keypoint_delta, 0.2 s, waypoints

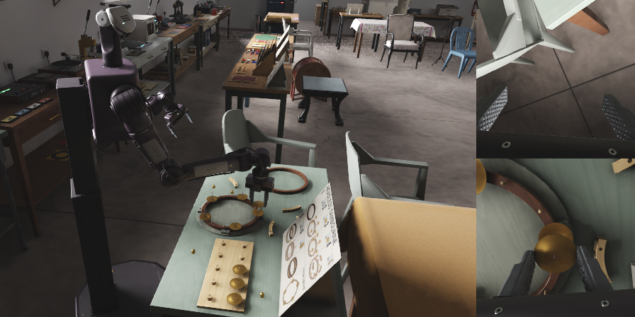R 117 888 1356, 0 100 0, 95 0 -32, 48. L -258 779 1881, 37 88 29, -58 47 -67, 110. Base. Camera 973, 2 45 89, 100 -3 0

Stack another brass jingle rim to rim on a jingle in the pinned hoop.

R500511501509500496491500503 L500500500500500500500500500 B500500500
